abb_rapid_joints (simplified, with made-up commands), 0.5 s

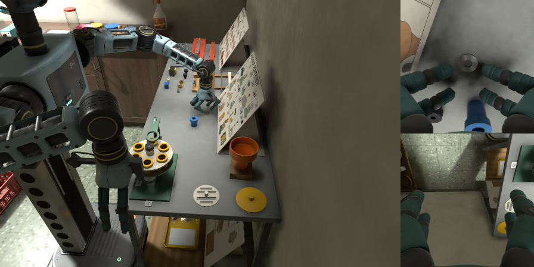R joints -15 106 30 106 -71 99 114, 404 -400 1147, 0 0 -100, 0 100 0, 112, tips 19 -66 131, 19 66 131, -19 66 131, -19 -66 131. L joints 79 49 -100 69 -90 71 -129, 546 349 863, -1 0 -100, -86 -50 0, 31, tips 19 24 109, 19 -24 109, -19 -24 109, -19 24 109. Torso joints 739. Base. Camera 588 -749 1631, -5 77 -64, 100 6 0
T_ROB_R: MoveAbsJ [-14.7,106.3,30.3,105.7,-70.6,99.5,113.9], v10, fine, tool0;
T_ROB_R: g_MoveTo 111.7;
T_ROB_R: Set_thumb [18.6,-65.9,131.1];
T_ROB_R: Set_index [18.6,65.8,131.2];
T_ROB_R: Set_middle [-18.6,65.8,131.2];
T_ROB_R: Set_ring [-18.6,-65.8,131.2];
T_ROB_L: MoveAbsJ [79.2,49.0,-99.7,68.9,-90.2,70.9,-129.2], v10, fine, tool0;
T_ROB_L: g_MoveTo 31.4;
T_ROB_L: Set_thumb [18.6,24.1,109.1];
T_ROB_L: Set_index [18.6,-23.5,109.0];
T_ROB_L: Set_middle [-18.6,-23.6,109.0];
T_ROB_L: Set_ring [-18.6,23.8,108.6];
Set_torso [739.1];
Set_base [0.0,0.0,0.0];

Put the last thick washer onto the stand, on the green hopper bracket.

T_ROB_R: MoveAbsJ [-14.8,106.4,30.3,105.6,-70.5,99.4,113.8], v10, fine, tool0;
T_ROB_R: Set_thumb [18.6,-65.8,131.2];
T_ROB_R: Set_index [18.6,65.7,131.2];
T_ROB_R: Set_middle [-18.6,65.7,131.2];
T_ROB_R: Set_ring [-18.6,-65.7,131.2];
T_ROB_L: MoveAbsJ [77.9,48.2,-99.9,67.8,-90.5,69.4,-129.6], v30, fine, tool0;
T_ROB_L: g_MoveTo 31.3;
T_ROB_L: Set_thumb [18.6,24.1,108.6];
T_ROB_L: Set_index [18.6,-24.1,108.8];
T_ROB_L: Set_middle [-18.6,-24.2,108.8];
T_ROB_L: Set_ring [-18.6,24.1,108.7];
